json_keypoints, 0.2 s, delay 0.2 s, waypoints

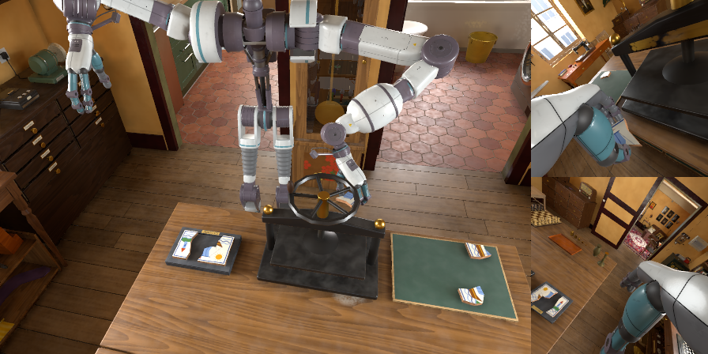R 560 -408 581, 0 0 -100, 100 0 0, 119, tips 21 -14 152, 30 130 154, 6 130 155. L 485 384 115, 2 2 -100, -68 -73 -3, 48, tips 22 -23 153, 30 -92 155, 6 -91 154. Base. Camera 1468 242 1098, -73 -13 -67, -12 99 -6
{"right": {"points": [560.1, -408.0, 700.6, 490.3, -408.1, 580.7, 629.3, -407.9, 580.4], "thumb": [21.3, -13.6, 151.9], "index": [30.0, 129.6, 153.6], "middle": [5.7, 130.3, 154.5]}, "left": {"points": [482.3, 382.0, 234.9, 461.9, 358.8, 114.0, 508.5, 408.9, 115.9], "thumb": [21.7, -23.0, 152.8], "index": [30.0, -92.3, 154.6], "middle": [5.8, -91.5, 154.1]}, "base": [0.0, 0.0, 0.000]}

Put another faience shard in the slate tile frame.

{"right": {"points": [560.5, -408.3, 699.9, 491.0, -408.3, 579.9, 630.0, -408.3, 579.9], "thumb": [21.2, -13.5, 151.9]}, "left": {"points": [463.7, 261.4, 232.3, 446.7, 244.4, 111.7, 484.5, 282.2, 113.0], "thumb": [22.6, -33.5, 151.2], "index": [29.9, -85.0, 153.5], "middle": [5.8, -88.6, 153.3]}, "base": [-0.5, -0.6, 0.000]}
